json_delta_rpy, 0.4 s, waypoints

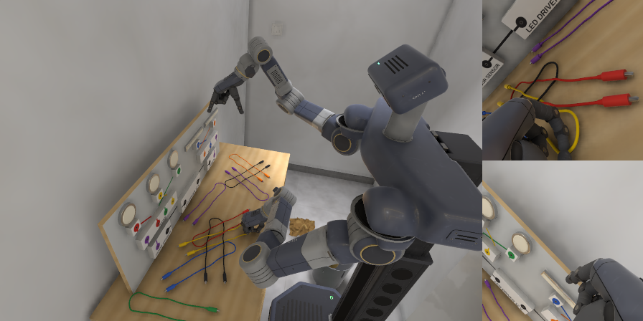R 535 -212 462, 0 0 -100, 99 17 0, 72, tips 15 -12 123, 15 105 124, 6 44 74, -10 40 66, -21 39 60. L 389 -56 1, -1 14 -99, -100 -5 0, 0, tips 20 -39 107, 23 -51 108, 7 -44 63, -10 -43 56, -22 -42 51. Base. Camera 301 626 878, 16 -79 -59, -98 -21 2

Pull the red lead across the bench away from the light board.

{"right": {"position": {"x": -0.7, "y": 0.0, "z": 0.3}, "rotation": {"roll": 0.1, "pitch": -0.2, "yaw": 0.0}, "grip": 0.74, "thumb": {"thumb_x": -0.2, "thumb_y": 0.3, "thumb_z": 0.1}, "index": {"index_x": 0.2, "index_y": 0.1, "index_z": 0.4}, "middle": {"middle_x": 0.0, "middle_y": 0.0, "middle_z": -0.1}, "ring": {"ring_x": 0.0, "ring_y": 0.4, "ring_z": 0.1}, "little": {"little_x": 0.6, "little_y": 0.1, "little_z": 0.3}}, "left": {"position": {"x": -25.4, "y": -11.1, "z": -0.9}, "rotation": {"roll": -0.3, "pitch": 0.1, "yaw": 0.1}, "thumb": {"thumb_x": -2.0, "thumb_y": -5.0, "thumb_z": -3.0}, "index": {"index_x": -3.0, "index_y": 4.0, "index_z": -3.0}, "middle": {"middle_x": 0.0, "middle_y": 0.0, "middle_z": -0.1}, "ring": {"ring_x": 0.0, "ring_y": 0.0, "ring_z": 1.0}, "little": {"little_x": 0.7, "little_y": -0.2, "little_z": 0.7}}, "base": {"forward": -0.1, "left": -0.1, "turn_left": 0.0}}
